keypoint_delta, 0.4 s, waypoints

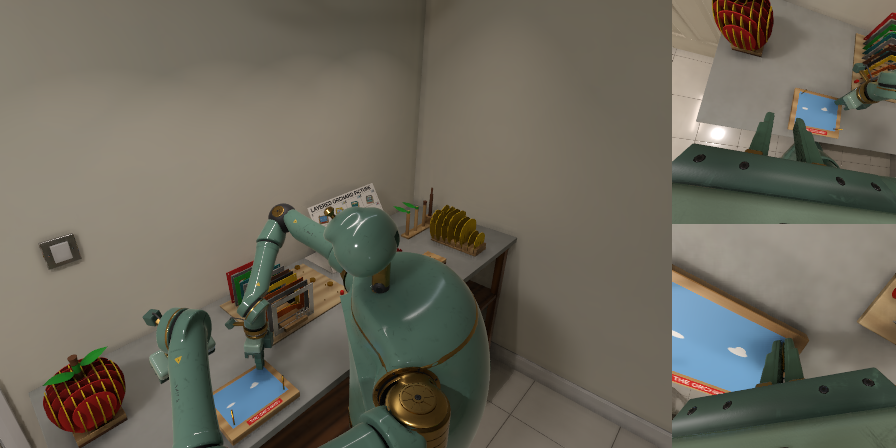R -251 912 920, -1 100 -1, 8 1 100, 4. L -337 636 630, -33 84 42, 73 -6 68, 28. Base. Camera 952, -1 44 90, 100 2 0

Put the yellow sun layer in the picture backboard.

R500500499498500474502501526 L500500499501499501500499502 B500500500
